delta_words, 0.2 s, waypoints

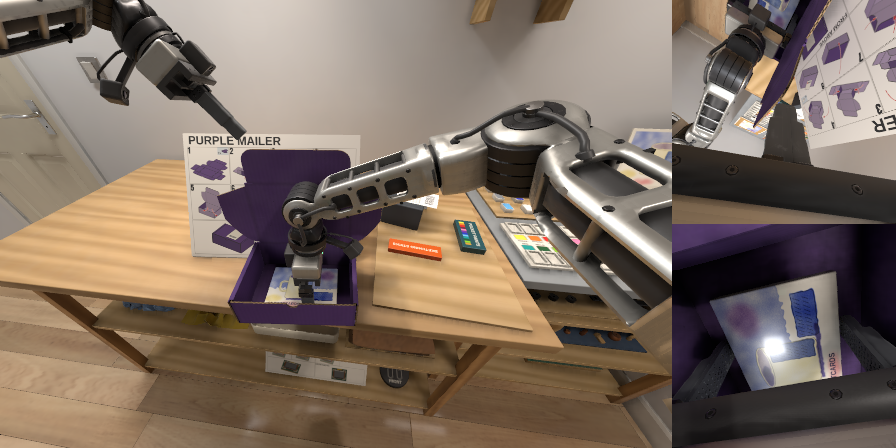R -49 408 302, 0 100 0, -3 0 -100, 110. L -166 108 392, 62 79 -3, -18 17 97, 0. Base. Head -8 38. Camera 425, 0 62 79, 100 0 0

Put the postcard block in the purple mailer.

R up 6 open 1 B500500500 E501500
